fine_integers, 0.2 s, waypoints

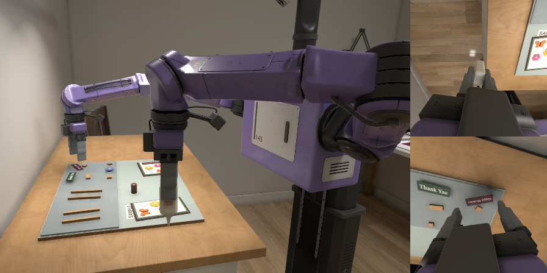R 622 -491 905, 0 0 -100, 25 -97 0, 82. L 490 170 1022, 0 0 -100, -36 -93 0, 23. Base. Camera 664 687 1268, -41 -88 -25, -91 42 4
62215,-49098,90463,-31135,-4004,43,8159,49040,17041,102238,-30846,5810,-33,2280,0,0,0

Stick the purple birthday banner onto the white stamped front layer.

62379,-49222,90303,-31189,-3985,-21,8159,49007,17075,102257,-30848,5812,-34,0,-3,0,-3
